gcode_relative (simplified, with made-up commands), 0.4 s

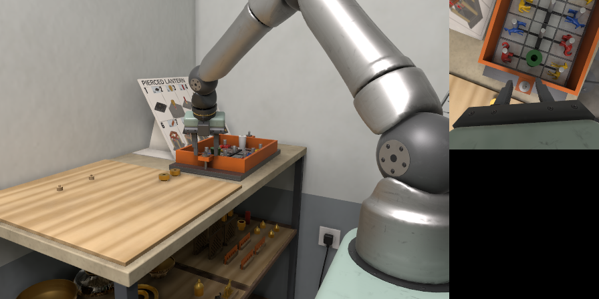R 587 -326 71, 15 -31 -94, -90 -44 0, 48. Base. Camera 52 559 328, 46 -86 -24, -88 -47 1

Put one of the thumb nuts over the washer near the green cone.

G91 G1 X18.7 Y29.7 Z31.1 A-9.8 B-4.1 C-1.0 S47.7
